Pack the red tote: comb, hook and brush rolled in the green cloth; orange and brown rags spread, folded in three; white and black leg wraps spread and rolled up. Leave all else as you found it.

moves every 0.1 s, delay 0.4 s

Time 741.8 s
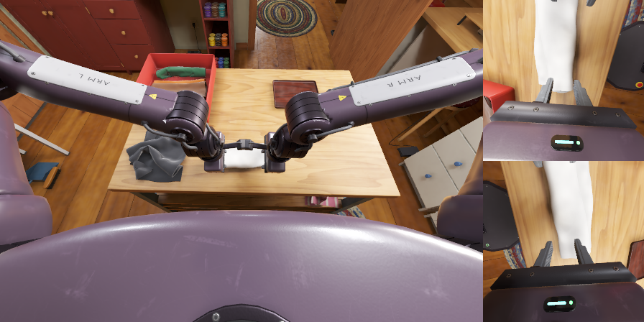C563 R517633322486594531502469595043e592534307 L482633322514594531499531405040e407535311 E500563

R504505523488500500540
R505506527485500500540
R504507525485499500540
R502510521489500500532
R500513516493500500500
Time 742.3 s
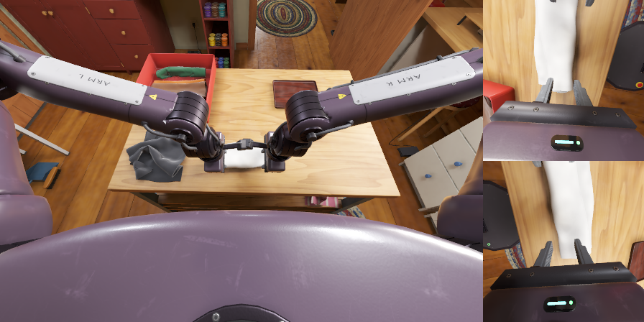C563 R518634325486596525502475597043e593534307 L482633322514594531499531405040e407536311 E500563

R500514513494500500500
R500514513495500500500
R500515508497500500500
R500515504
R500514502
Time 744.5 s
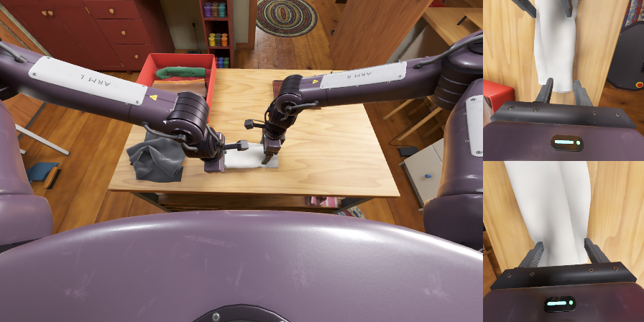C563 R519650338486599500501500600082e585543312 L482633322514594531499531405040e407536311 E500563

hold
R500502501500500500497
hold
R500503502500500499497
hold
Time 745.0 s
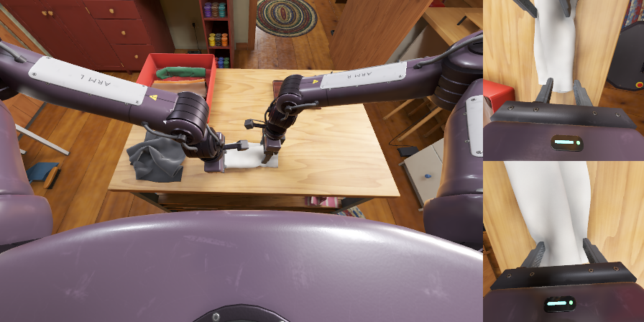C563 R519650338485599501501500600076e585543312 L482633322514594531499531405040e407536311 E500563

R500502502500500500497
hold
R500503502500500500497
hold
R500502501500500500497
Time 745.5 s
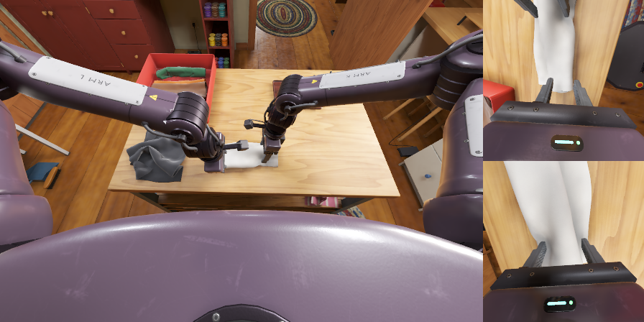C563 R519649338486599500501500600067e585543312 L483633322514594531499531405040e407536311 E500563

hold
R500503502501500500497
R500503502
R500502501500500500497
hold
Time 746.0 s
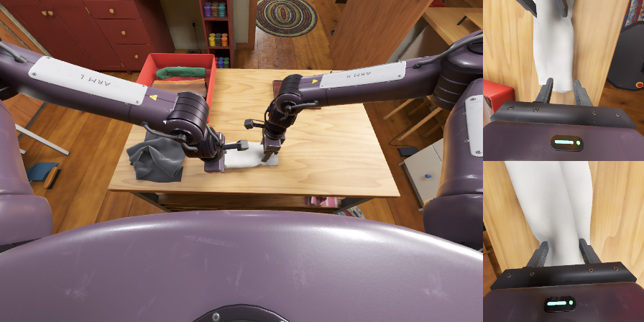C563 R519649338486599500501500600062e585543312 L482633322514594531499531405040e407536311 E500563

hold
R500503502500500500497
hold
R500502502500500500497
hold
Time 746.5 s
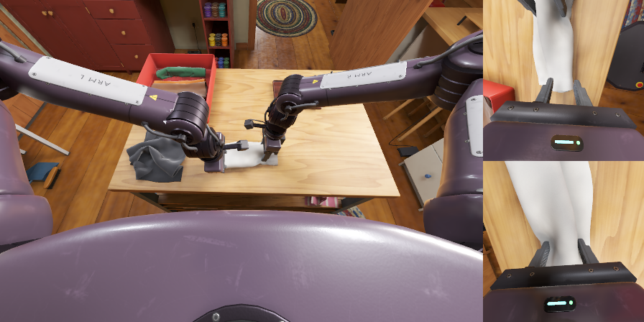C563 R519649338486599500501500600053e585543312 L482633322514594531499531405040e407536311 E500563

R500503502500500500497
hold
R500503501500500500497
hold
R500502501500500500497
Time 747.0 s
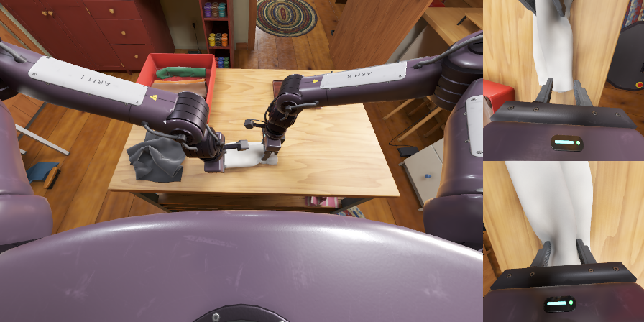C563 R519649338486599500501500600048e585543312 L482633322514594531499531405040e407536311 E500563

hold
R500503502500500500497
R500503502
R500502502500500499497
hold
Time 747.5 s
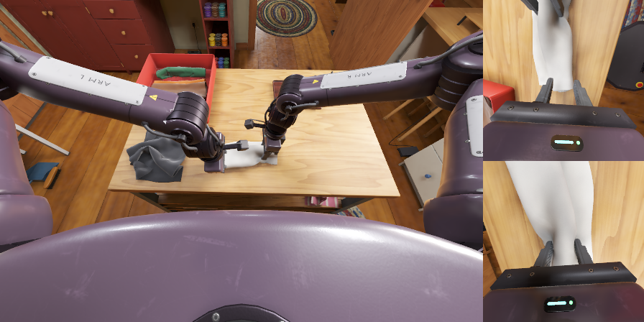C563 R519649338485599500501500600043e585543312 L482633322514594531499531405040e407536311 E500563

R500503502500500500497
hold
hold
hold
hold
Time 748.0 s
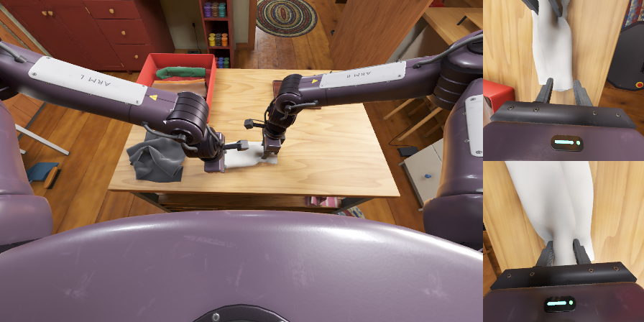C563 R519649338486599500501500600036e585543312 L483633322514594531499531405040e407536311 E500563

hold
R500502501
R500499499501500500500
R500495497502500500500
R500493496503500500500
R499494495503500500500
R499497492502500500500
R498500489502501500500
